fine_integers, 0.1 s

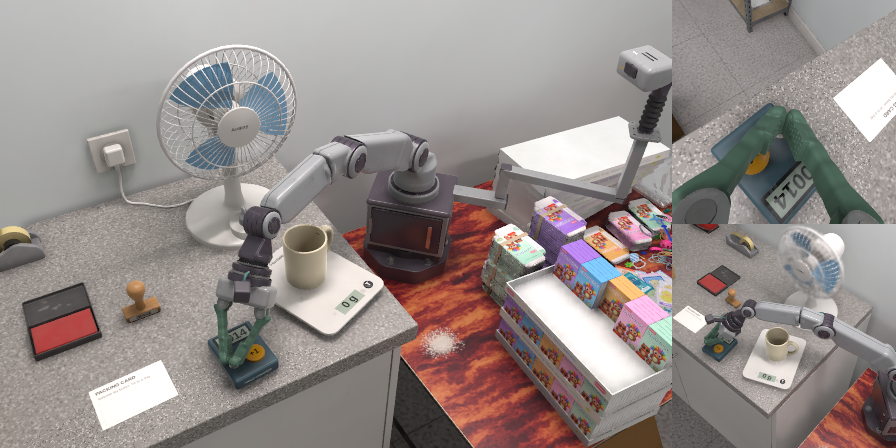R 680 -177 49, 68 -3 -74, -4 -100 0, 0. Camera 1225 142 845, -74 -20 -65, -27 96 1
67983,-17660,4937,29114,-610,11339,0

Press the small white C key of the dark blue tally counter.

68087,-17633,4558,29110,-607,11350,20
